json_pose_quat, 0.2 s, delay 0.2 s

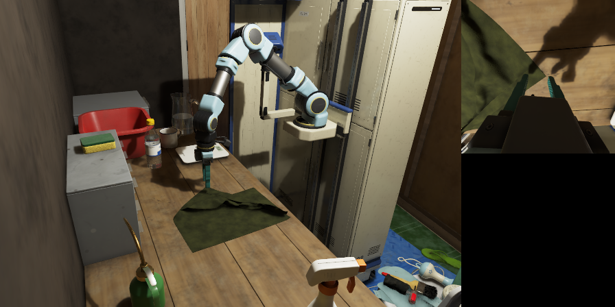R 253 -656 38, -1 0 -100, -99 17 1, 42. Camera 1288 -1018 676, -82 37 -43, 40 92 1
{"arm": {"position": [0.253, -0.656, 0.038], "rotation": [0.003, 0.644, -0.765, -0.003], "gripper": 0.042}}

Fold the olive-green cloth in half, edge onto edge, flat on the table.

{"arm": {"position": [0.257, -0.656, 0.009], "rotation": [0.002, 0.642, -0.766, -0.003], "gripper": 0.031}}
